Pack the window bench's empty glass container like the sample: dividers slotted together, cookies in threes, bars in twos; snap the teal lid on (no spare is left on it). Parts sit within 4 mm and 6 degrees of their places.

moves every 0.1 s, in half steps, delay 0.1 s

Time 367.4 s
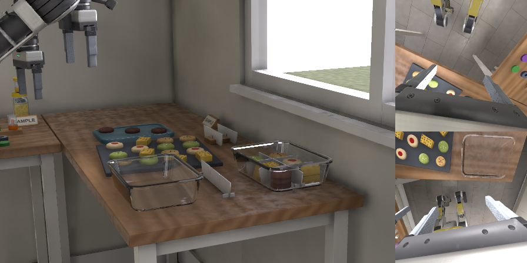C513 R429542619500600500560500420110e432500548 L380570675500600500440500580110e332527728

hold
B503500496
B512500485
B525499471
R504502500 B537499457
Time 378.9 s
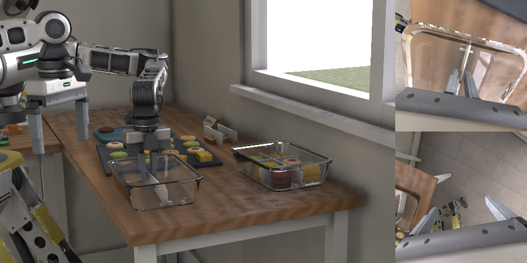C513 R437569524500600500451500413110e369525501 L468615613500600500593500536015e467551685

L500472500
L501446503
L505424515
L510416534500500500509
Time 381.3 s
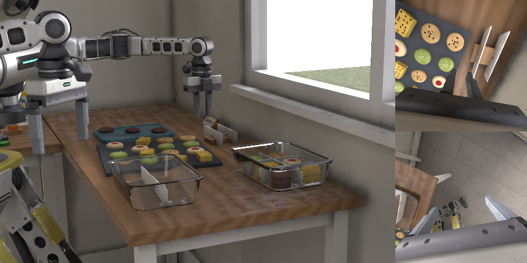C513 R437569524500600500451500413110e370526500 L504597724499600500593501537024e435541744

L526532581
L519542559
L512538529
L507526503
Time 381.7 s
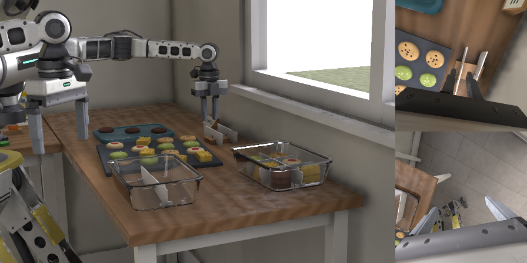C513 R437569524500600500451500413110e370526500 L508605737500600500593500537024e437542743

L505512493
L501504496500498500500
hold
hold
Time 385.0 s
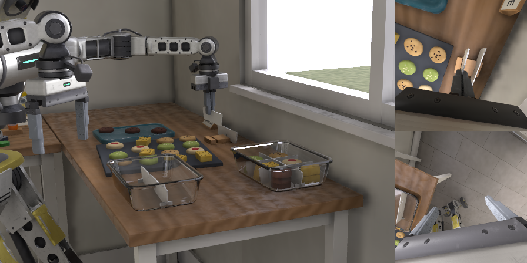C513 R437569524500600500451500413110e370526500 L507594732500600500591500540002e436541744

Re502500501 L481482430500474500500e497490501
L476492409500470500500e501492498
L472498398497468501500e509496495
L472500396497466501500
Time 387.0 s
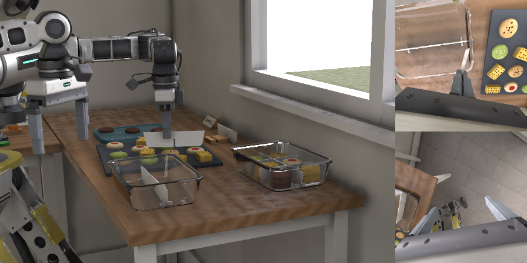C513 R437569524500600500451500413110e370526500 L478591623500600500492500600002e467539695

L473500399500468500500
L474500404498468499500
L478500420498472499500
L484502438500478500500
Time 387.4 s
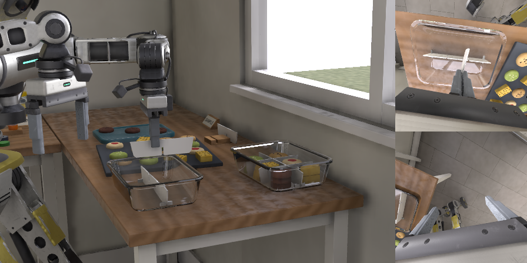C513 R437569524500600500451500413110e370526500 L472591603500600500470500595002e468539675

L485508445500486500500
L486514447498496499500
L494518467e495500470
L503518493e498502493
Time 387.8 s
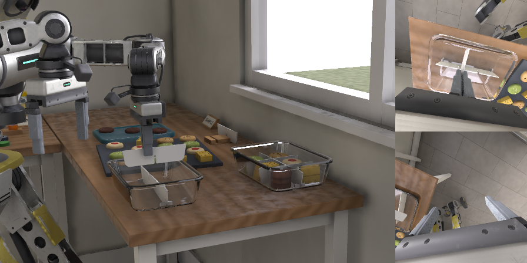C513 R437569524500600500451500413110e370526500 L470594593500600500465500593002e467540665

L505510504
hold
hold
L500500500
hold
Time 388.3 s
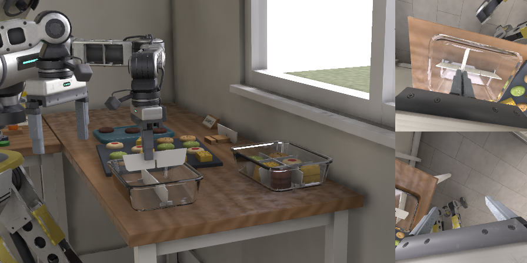C513 R437569524500600500451500413110e370526500 L470595593500600499465501594002e467541665

hold
L504522500
L506544500502498501500
L506552500
L504546500
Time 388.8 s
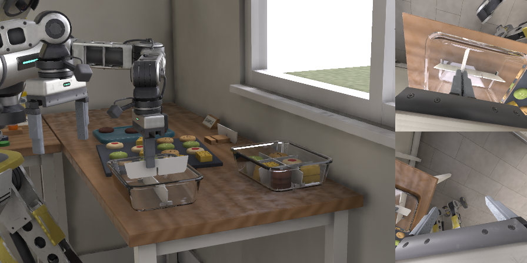C513 R437569524500600500451500413110e370526500 L471603593500600500464499593002e466545665

L500538500
L499528502
L500522500
L500520500
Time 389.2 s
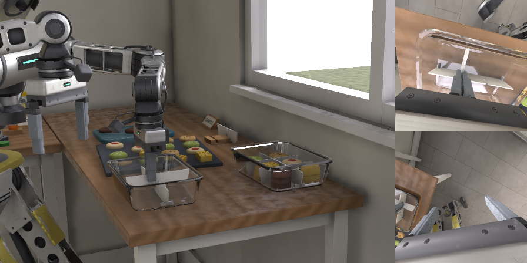C513 R437569524500600500451500413110e370526500 L471610593500600500464500593002e466548665

L500522500
L500522500
L500514500
hold
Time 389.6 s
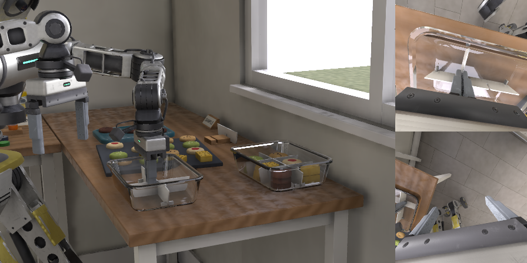C513 R437569524500600500451500413110e370526500 L471614593500600500464500593002e466551664

hold
L500500500500500500513
hold
hold
hold
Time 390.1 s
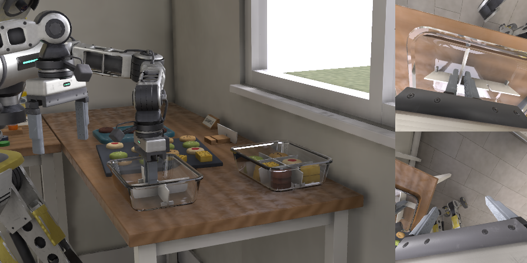C513 R437569524500600500451500413110e370526500 L471614593500600500464500593015e466551664

L500494500
L500472500
L501446503e506466502
L505424515e509454516
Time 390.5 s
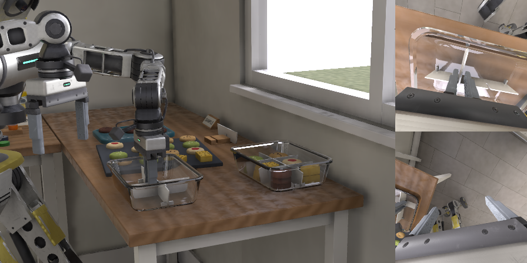C513 R437569524500600500451500413110e370526500 L471610593500600500464500593015e466547665

L509420527500502500509e509458532
L513442542500512500500e509470542
L518472557500524500500
L525492577500530500500
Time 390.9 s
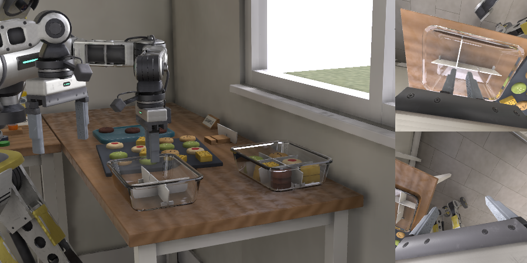C513 R437569524500600500451500413110e370526500 L474596600500600500470500595024e468541674

L531498596500532500500
L533500606502532501500
L535502606502532501500
L536502605500534500500e484492595
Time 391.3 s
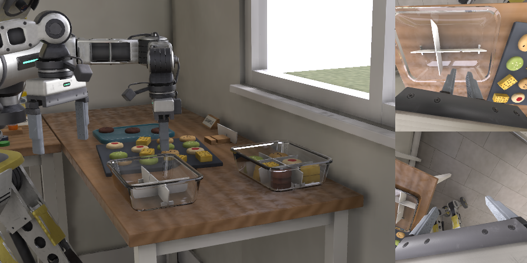C513 R437569524500600500451500413110e370526500 L480595621500600500493500600024e467541695

L535502606500534500500
L533500606500532500500
L533500606502532501500
L535500606502534501500
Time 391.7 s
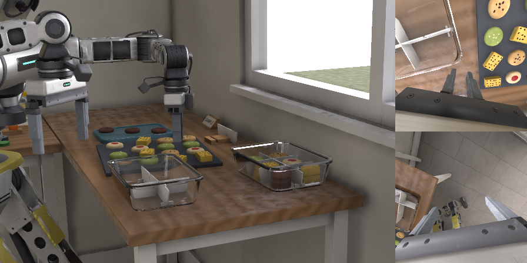C513 R437569524500600500451500413110e370526500 L488595644500600499518501598024e461541714

L536500605500534500500
L536500605500534500500e460496564
L535502606503534499500e461494555
L533502606503534499500e464496546
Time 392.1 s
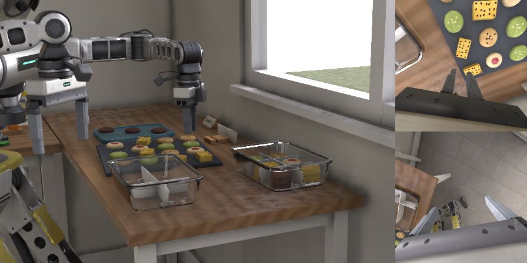C513 R437569524500600500451500413110e370526500 L496595667500600499542501591024e453540728

L533500606500534500500e463498544
L535500606500534500500
L535500606500534500500
L534500604502534501500
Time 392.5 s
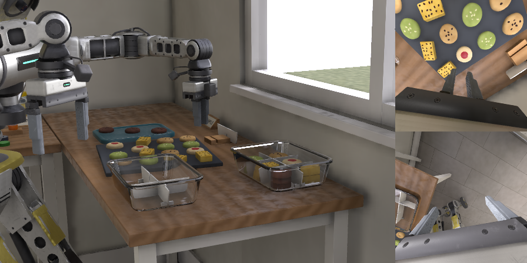C513 R437569524500600500451500413110e370526500 L503596690500600499563500577024e446540736

L534500604503534499500
L535502606501534498500
L535502606500534500500
L532502599500534500500
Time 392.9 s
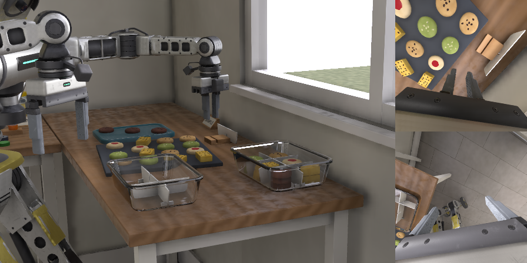C513 R437569524501600500451500413110e370526500 L510596713500600499581500559024e443541739

L530502587501534498500e506496496
L527510578503528499500e511496489
L524518570503520499500
L521532562500512500500
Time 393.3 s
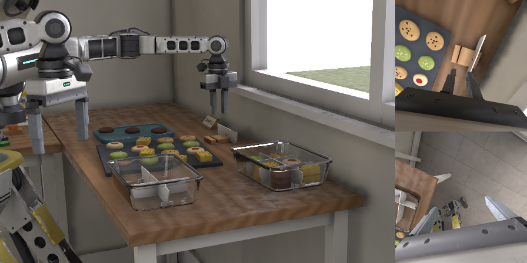C513 R437569524501600500451500413110e370526500 L517597732500600500591500540024e445541736

L520540553
L513536527
L507526505503500499500
L504520500
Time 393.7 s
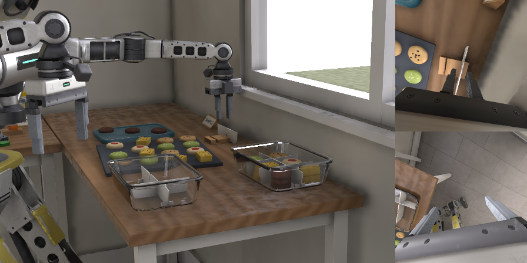C513 R437569524501600500451500413110e369526500 L519604741501600500593499537024e448544734

hold
L503508499
hold
hold
L507504488
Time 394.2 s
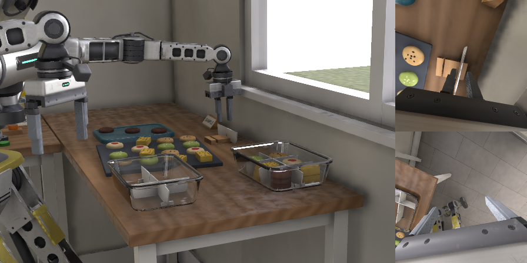C513 R437569524501600500451500413110e370526500 L520605741503600501593497537024e447544734

L511502478498498510500
L515500467
L519500462498500510500
L517506468498502510500
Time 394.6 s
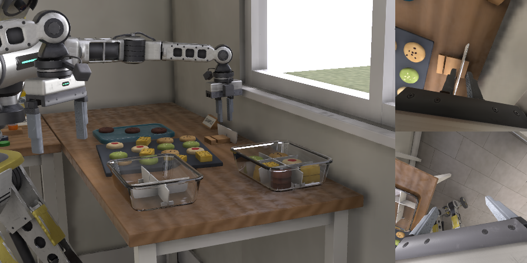C513 R437569524501600500451500413110e370526501 L521605738501600500592499539024e449544733

L517516474
hold
L511514487
hold
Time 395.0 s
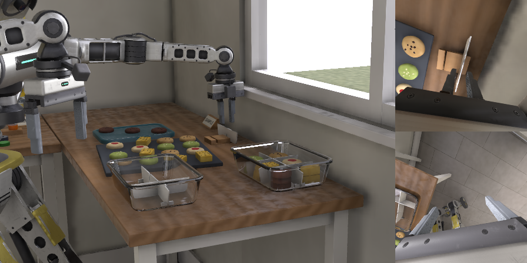C513 R436569524501600500451500413110e370526500 L522605735503600499592498539024e449544732

hold
hold
L504506501500502515500
L499502513502502518500
L497500525502502518500
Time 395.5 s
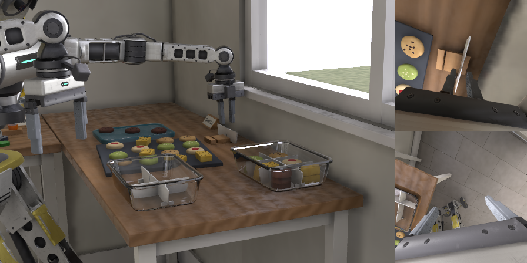C513 R436569524501600500451500413110e369526500 L522605736502600499593498537024e450544732

L496498531502500518500
R507500505 L501506530
L503514525
R506496511 L506510500495500502500 B500500500
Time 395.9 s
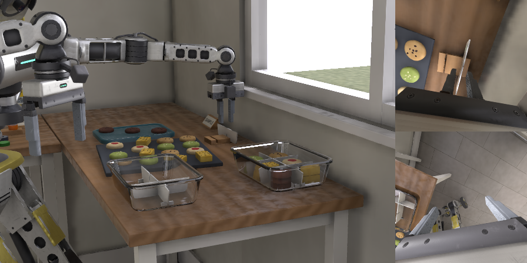C513 R436569522501600501450501413110e369526500 L521605739501600506593497537024e449544731

L510512480490500504500
hold
R503502499
L502504490
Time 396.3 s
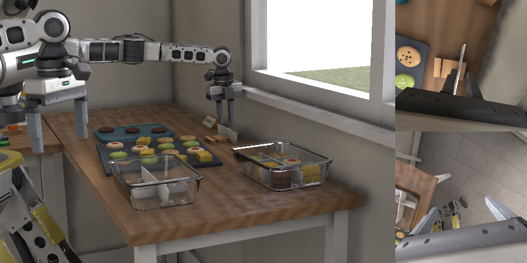C513 R437569524501600500451500413110e369526500 L521606739504600505593495536024e448544733

R501500498 L499504491493498506500
L491502496494496498500
R502500501 L483498504495496496500
R501500503 L485494505497498497500
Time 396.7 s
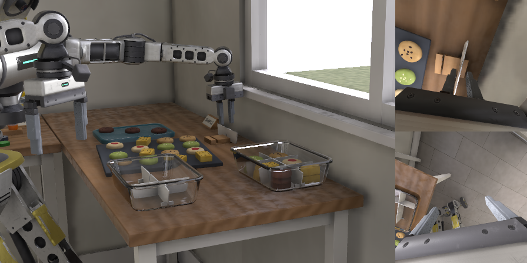C513 R436569523500600500450500413110e369526500 L520606738505600502592494538024e445544737

hold
hold
hold
hold
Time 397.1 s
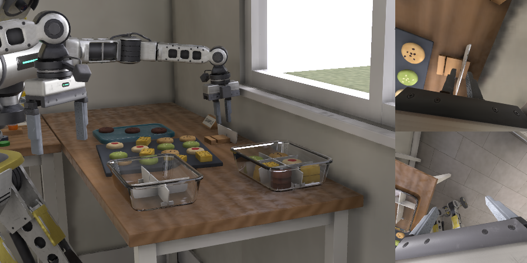C513 R437569523500600500450500413110e369526500 L519606738506600501592494539024e444544737

hold
L499512504502500494500
L498524510506502490500
L497528512
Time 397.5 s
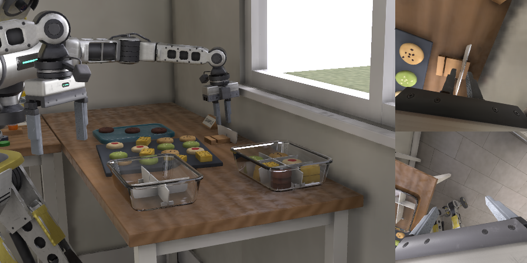C513 R437569523500600500450500413110e369526500 L519608739510599503592490538024e442545739

L502526507
L504526501501500498500
L502524501
L500516500
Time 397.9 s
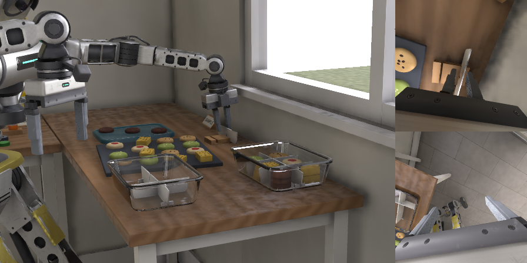C513 R437569523500600500450500413110e369526500 L519614740512599504592488538024e442547739

hold
hold
hold
L500498500500500500497
hold
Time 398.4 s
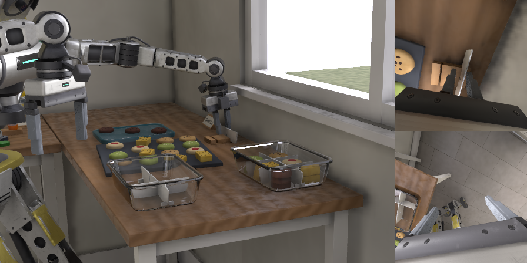C513 R437569523500600500450500413110e369526500 L519614740512599504592488537022e442547739

L500500500500500500497
hold
L500500500500500500497
L500500500
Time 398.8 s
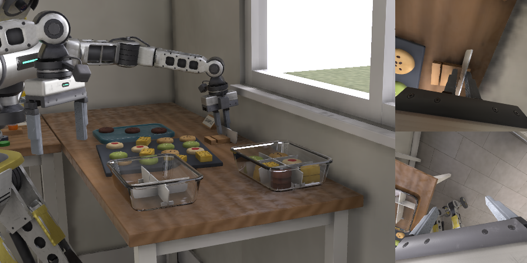C513 R437569523500600500450500413110e369526500 L519614740512599504592488538016e442547739

L500500500500500500497
hold
L500500500500500500497
hold
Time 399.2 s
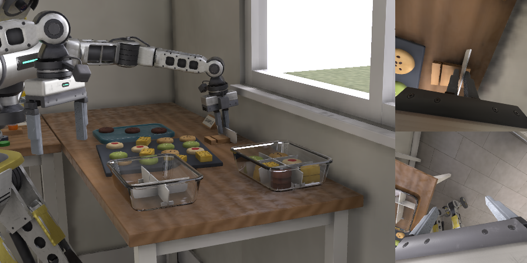C513 R437569523500600500450500413110e369526500 L519614740512599504592488538009e442547739

L500500500500500500497
hold
L500500500500500500497
hold
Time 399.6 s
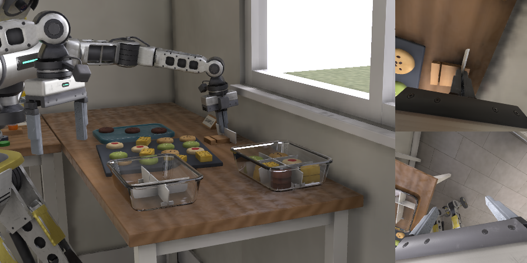C513 R437569523500600500450500413110e369526500 L519614740512599504592488538002e442547739

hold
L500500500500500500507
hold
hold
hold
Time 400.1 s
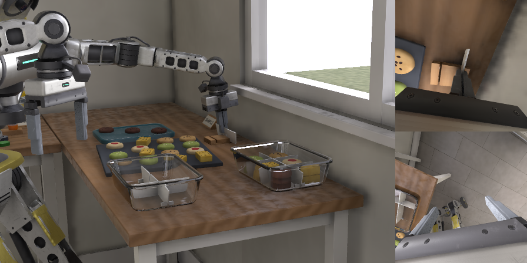C513 R437569523500600500450500413110e369526500 L519614740511599504592488538002e442547739

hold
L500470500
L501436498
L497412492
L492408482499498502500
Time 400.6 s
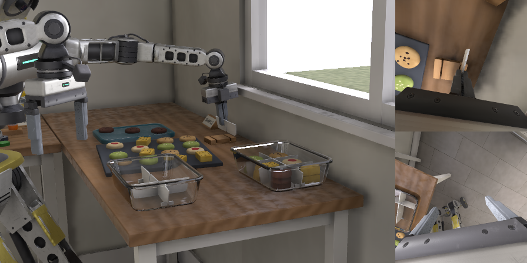C513 R437569523500600500450500413110e369526500 L519603739512599504592488537003e441543740

L487430469499490502500
L479460451499480504500e493484508
L470482430496472505500e491488507
L462494412496466505500
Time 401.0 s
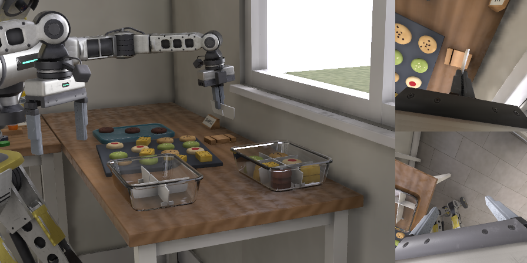C513 R437569523500600500450500413110e369526500 L514592729509599504586490550002e439540742

L456500401496464505500
L455502396496464505500
L455500396494464504500
L456500394494464504500
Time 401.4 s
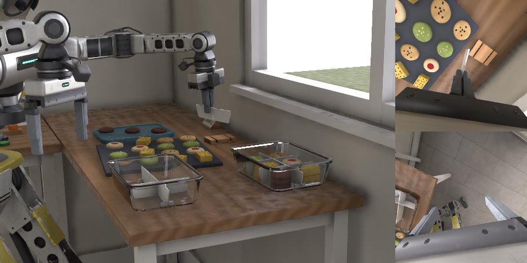C513 R437569523500600500450500413110e369526500 L505592707506600504570494571002e439540741

L455502396495462507500e524498482
L455502396495462507500e529496477
L455500396494464504500
L455500396494464504500
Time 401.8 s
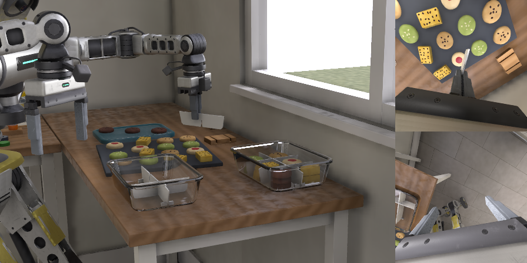C513 R437569523500600500450500413110e369526500 L495592685501600501549498587002e445540736

L457500397497462503500
L457500397499462502500
L457500397500464500500
L457500397500464500500e544494442
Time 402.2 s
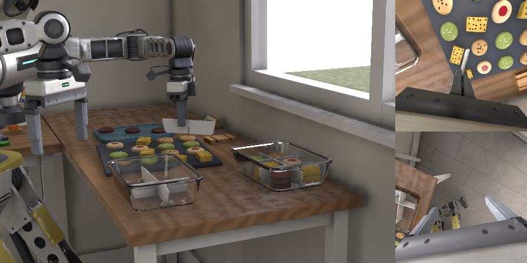C513 R437569523500600500450500413110e369526500 L486592662500600501523499597002e454541726

L457500397498462499500
L459498398498462499500
L456498399499462502500
L456500399499462502500
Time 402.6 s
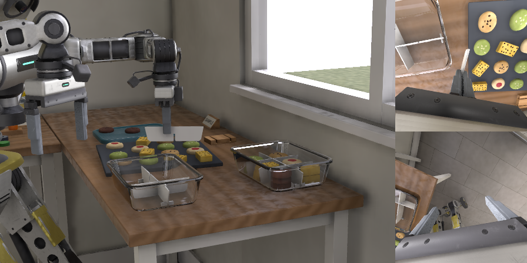C513 R437569523500600500450500413110e369526500 L476592640500600501496499600002e463541710

L458500399498464499500
L461500403498466499500
L467502420500470500500
L473504438500474500500
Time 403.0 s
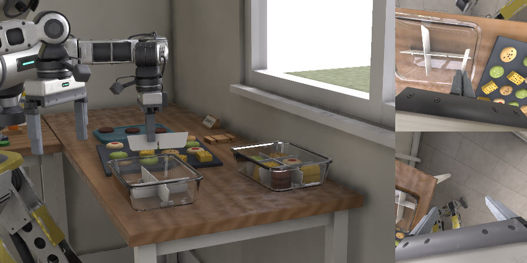C513 R437569523500600500450500413110e369526500 L468592620500600501471499596002e468541691

L476508445498484499500e504496446
L478512448
L491516468
L501520492
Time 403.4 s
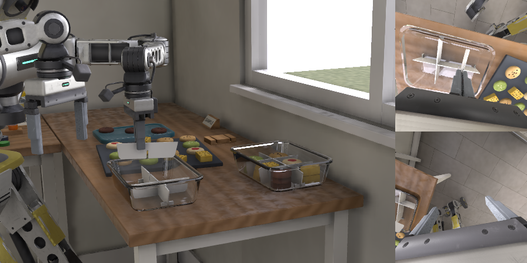C513 R436569523500600500450500413110e369526500 L464595609500600500464500593002e469542681

L505512504
L501504503
hold
L500500500
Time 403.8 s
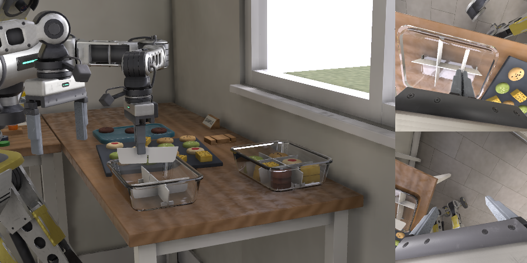C513 R437569523500600500450500413110e369526500 L464596610500600500464500593002e469543682

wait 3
L502520501
L502542501
L502550501
L500546500
